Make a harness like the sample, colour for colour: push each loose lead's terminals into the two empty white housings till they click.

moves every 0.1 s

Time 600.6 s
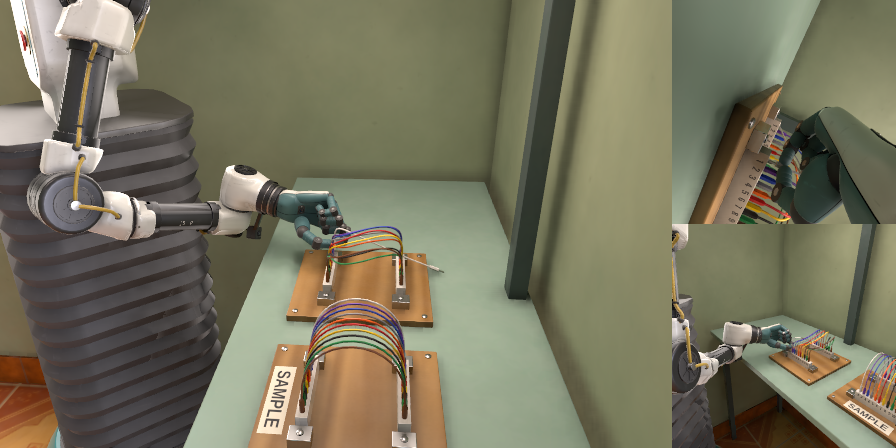C526 R500620468547529417587501549000t517537605i519552608m507545562r490544556l478542551e393590451

Rt504518489i504482484
R500501502501500500500t504521486i505479481
R500503503502500501500
R500505504503500502500
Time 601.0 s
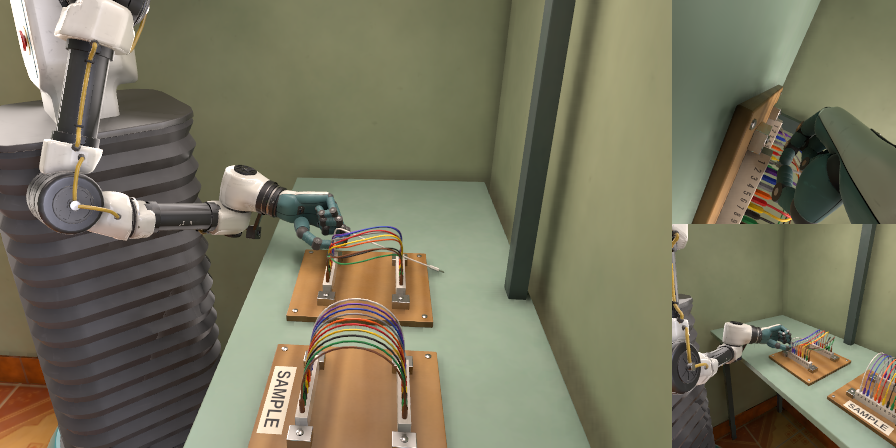C526 R500621468547531417587500549000t516538605i519552608m507545562r490544556l478542551e393590451

R500506503503500502500
hold
R500504502
R501503502501500501500
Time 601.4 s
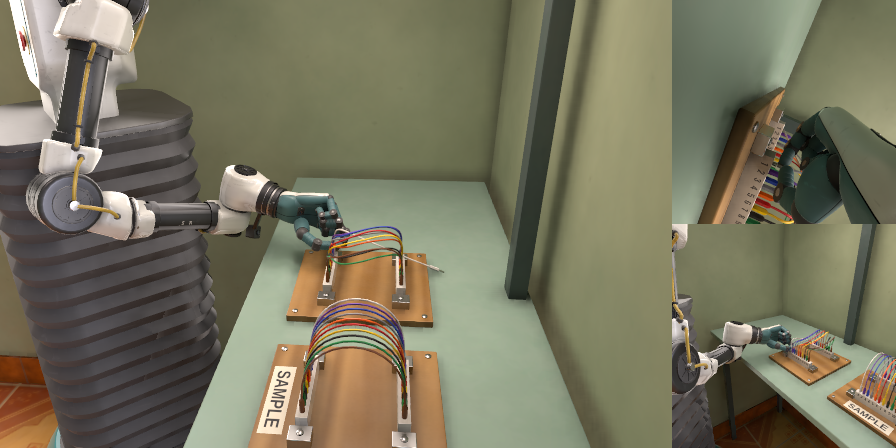C526 R499622468547533418587500550000t515538605i519552608m507545562r490544556l478542551e393590451

hold
hold
hold
hold
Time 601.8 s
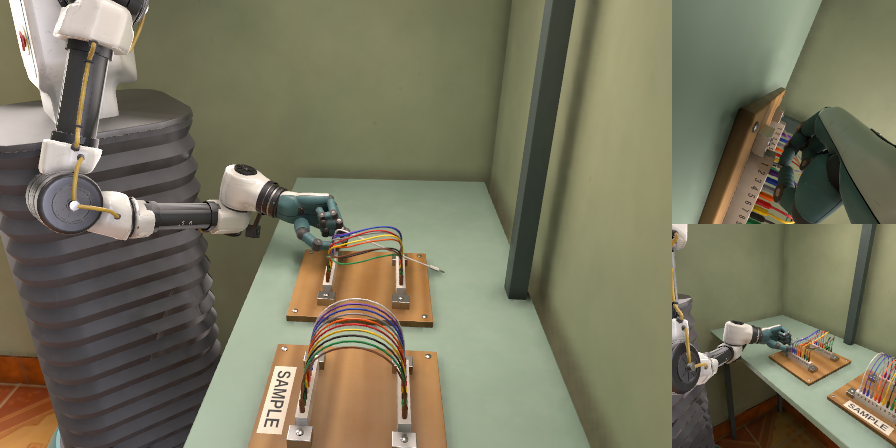C526 R500622468547534418587500550000t515538605i519552608m507545562r490544556l478542551e393590451

R501501502t505515492i504484486
R501500502t501504498i501495497
R501499502t500499500i500501500
R501498502t500496500i500504500
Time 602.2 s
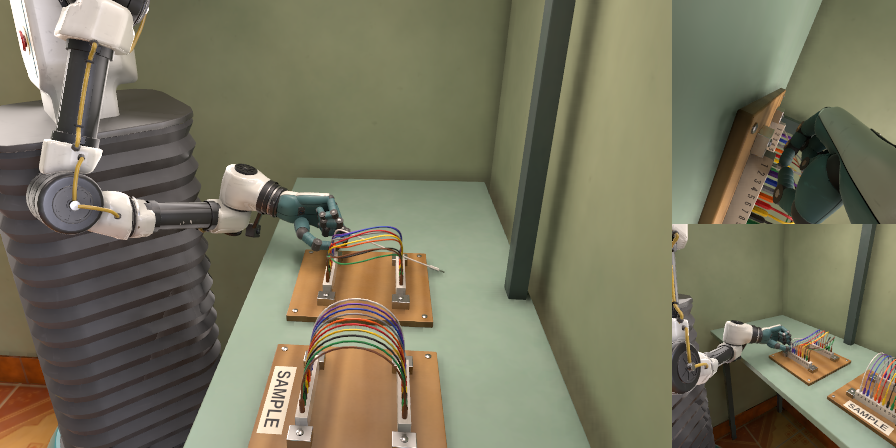C526 R500622468547534418587501550000t515536605i519553608m507545562r490544556l478542551e393590451

R501492501501500500500t500495500i499507500m500500501
R500486500t501494501i499508500m500499505r500500503l500499501
R499485500501500501500t502496501m500499506r500498506l500498505
R499488501t502501501i500502500m500500506r500497507l500499504
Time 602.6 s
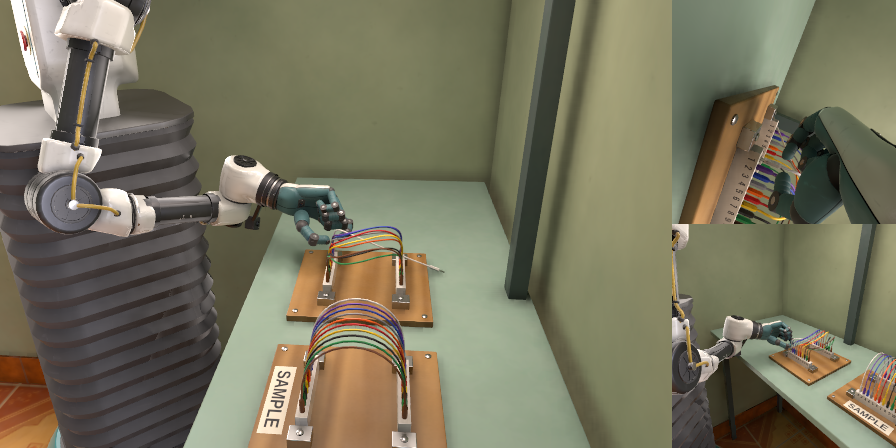C526 R500618468546536419587501550007t516530606i518561608m507544567r490542560l478540554e393589450

R499493501m500500506r500499504l501499506
Rt501503500m499500505r500500502
Rm499500504r500500502l501499504
Rm500500502l500500502
Rr500500502l500500501
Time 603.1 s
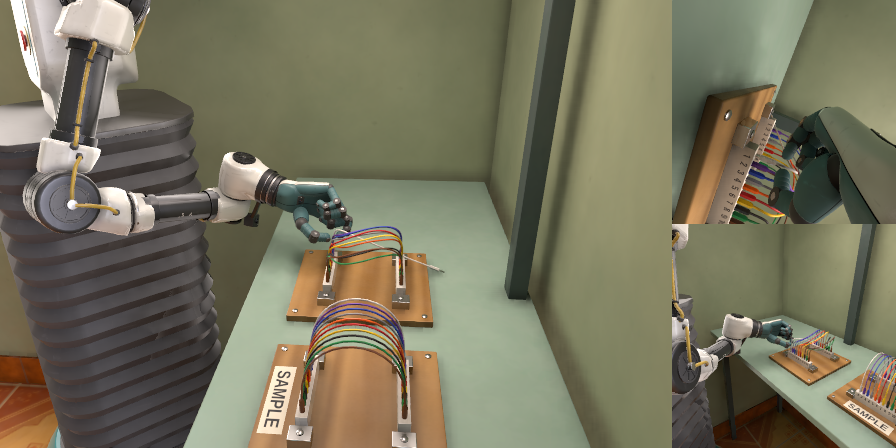C526 R499617468546536419587501550003t518534606i518561608m506544574r490541565l479539559e393589450

Rt500504500i500494499m500500501r500499502
hold
Ri501495500
Ri501495500
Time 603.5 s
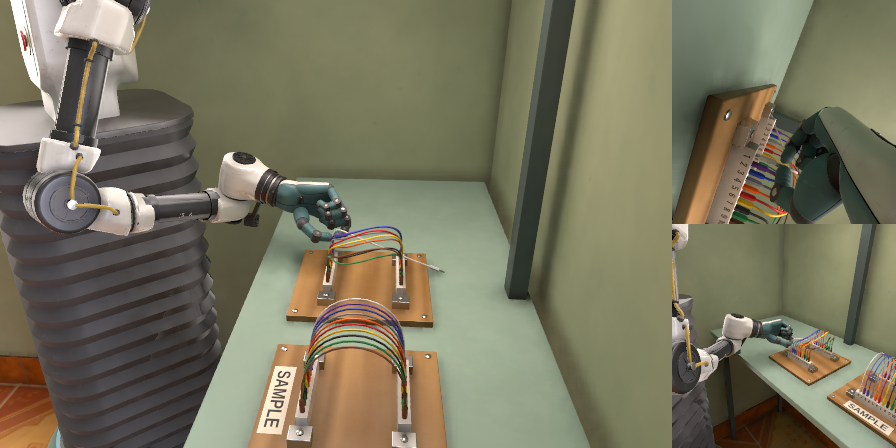C526 R499617468546536419587501550000t518537606i519555608m506544574r490540566l479539559e393589450

Rt500501500i501495500
Rt500502500
Rt500503500i500495499
Rt500504500
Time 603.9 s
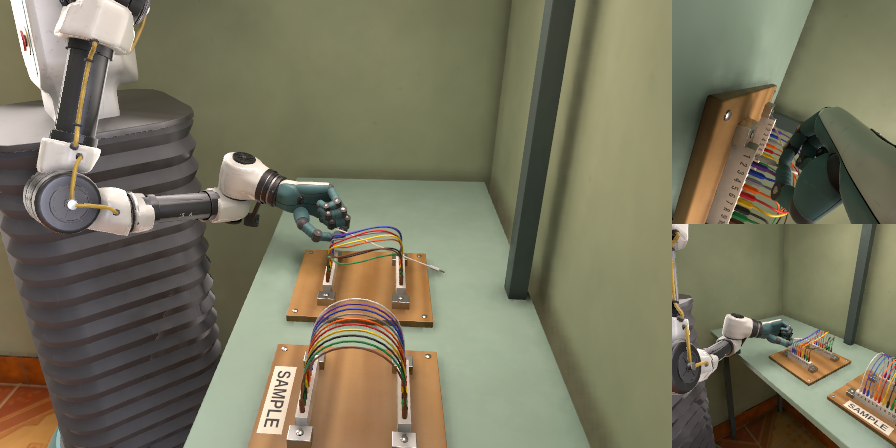C526 R499617468546536419587501550000t517539607i519551608m506544574r490540566l479539559e393589450

Rt500505500
Rt500501499i500499498
Rt501510493i502490492m500500498r500500498l500500499
Rt503519486i504482485m500500497r500500497l500500497
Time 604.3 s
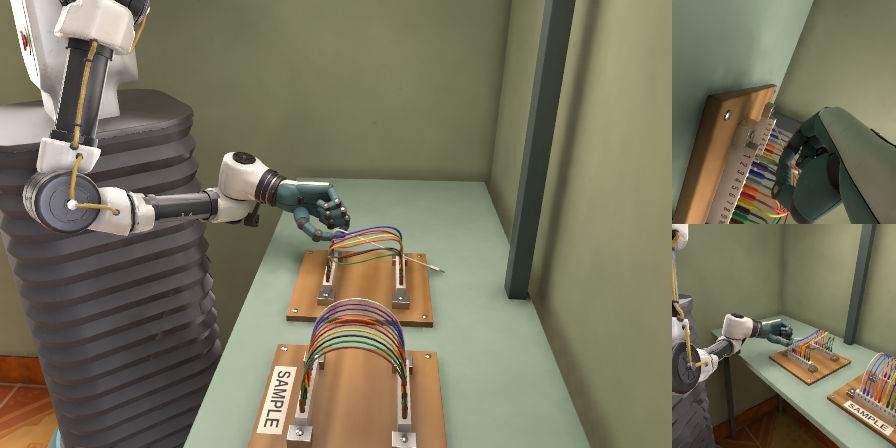C526 R499617468546536419587501550000t518540606i520551608m506544573r490540565l479539559e393589450

Rt504524482i506477480m500500497l501500497
Rt504524482m500500497r500500497
Rm500500497r500500497l501501498
R501498501500501499500m500500497l500500498
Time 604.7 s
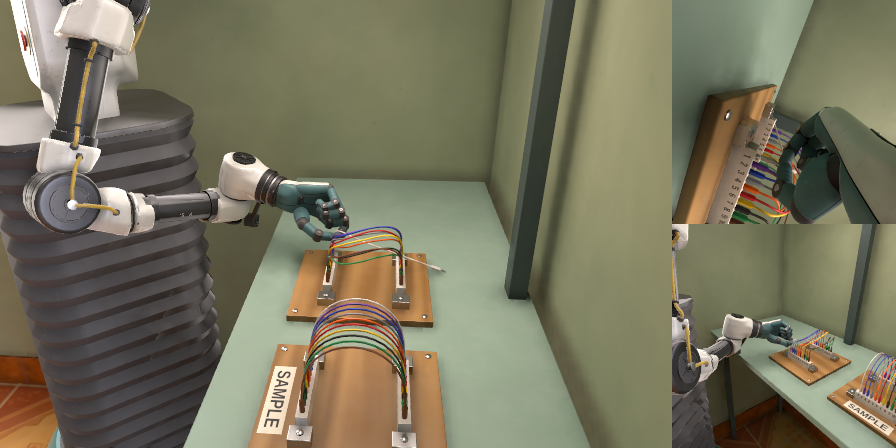C526 R499617468546536419587501550000t517541606i519550608m506544569r490540561l479540555e393589450

R501499501m500500497r500500497l500500498
R500500502m500500497l500500498
R500502502m500500497r500500497l500501498
R500505501m500500497l500501498
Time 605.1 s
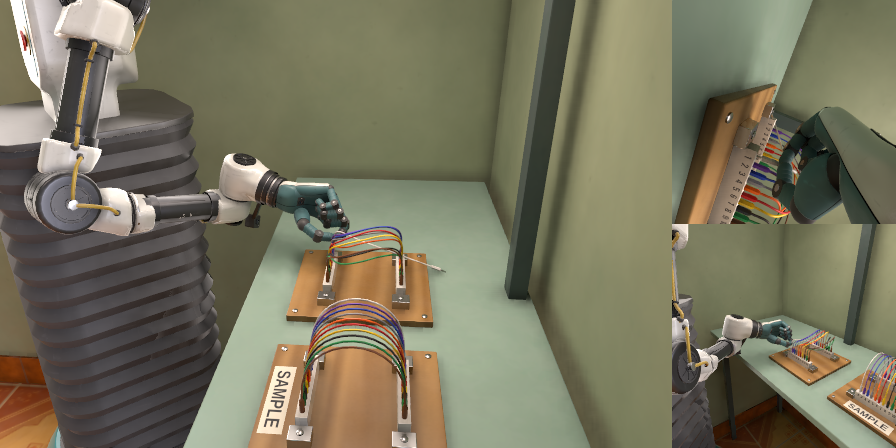C526 R499617468546536419587500549000t517541606i519550608m506544566r491540559l479540553e393589450

R500507500m500500497r499501498
R500509499m500501498l500501499
R500511498l500501499
R500512498r500501499
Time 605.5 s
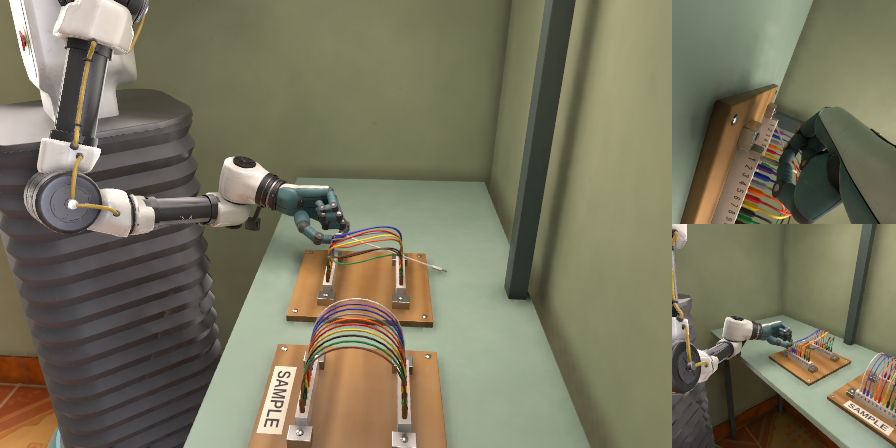C526 R499619468546535419587499549000t517541606i519550608m506545563r490541557l478541551e393589450

R500510499
R500510499r500502499
R500511499
hold
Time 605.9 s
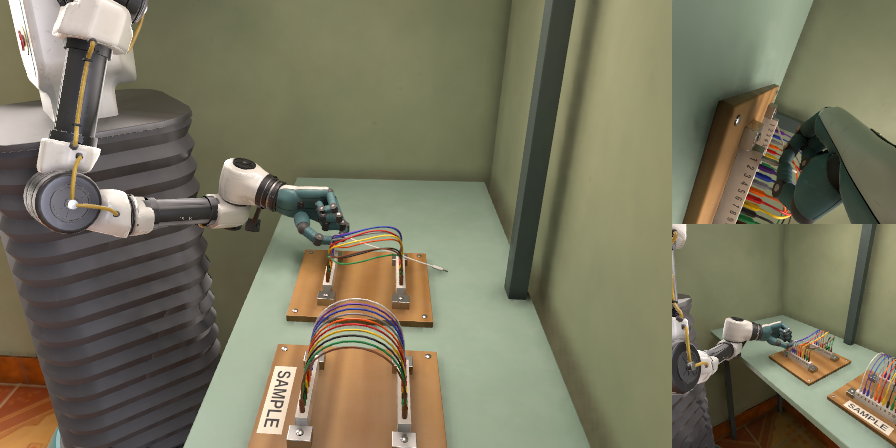C526 R499619468547535419587499549000t517541606i519550608m506545563r490543556l478541551e393589450

hold
R500505500t504520485i505481483
R500500500t502509494i502492492m500498503r500499502l500499501
R500497501t500496499i499507498m500500506r500498507l501498506
R499494503t500489502i498513500m500499507r500498506l501498507
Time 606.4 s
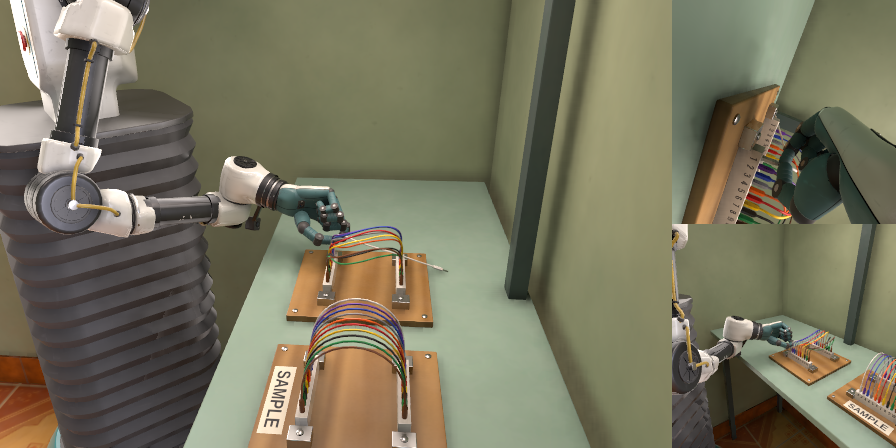C526 R500619468546536419587500549000t517541605i519551607m506544565r490542557l478541552e393589450

R497491508t500487504i498514501
R494489514t500492501i499508501m500500502r500500502l500500503
R495487518t500498499i500502500m500500502r500500502
R498487518501501499500t500501499i500499500m500500504r500500502
